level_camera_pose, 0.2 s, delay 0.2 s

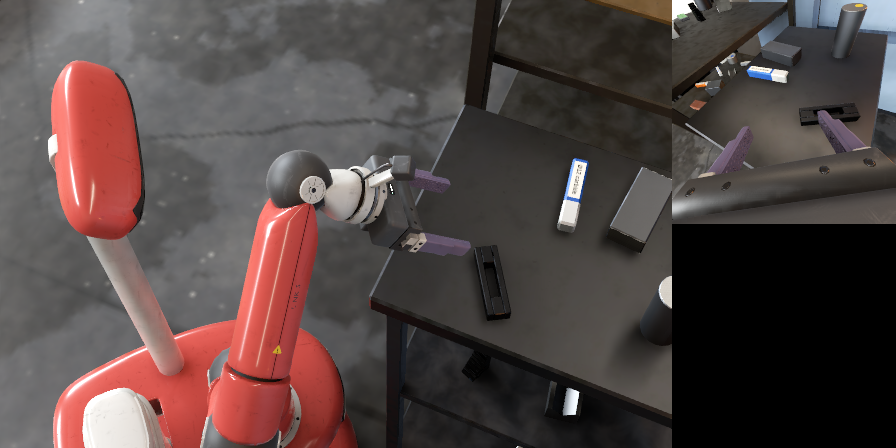R 98 1060 638, 82 56 12, 19 -8 -98, 91. Camera 2023, -4 86 51, 100 4 0
R524765410582556512519492402091

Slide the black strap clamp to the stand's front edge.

R538765394575566507510500400091
